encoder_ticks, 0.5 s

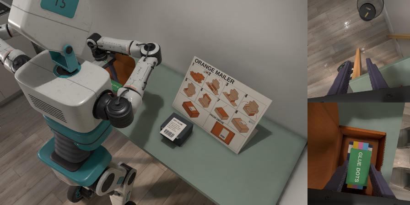R joints 95 -6 -95 92 -82 100 12, 334 40 111, -2 -27 -96, -100 9 0, 53. L joints 120 84 -118 124 94 -90 103, 344 374 118, 0 0 -100, 90 -44 0, 40. Torso joints 334. Base. Camera -376 -634 1062, 56 33 -76, 50 -86 -1
3135,1983,971,3089,1120,3184,2184,53,3419,2999,701,3456,3112,1025,3223,40,334,0,0,2048

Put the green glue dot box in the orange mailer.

3117,1982,956,3092,1102,3164,2186,41,3418,2999,701,3455,3113,1025,3223,40,334,0,0,2048
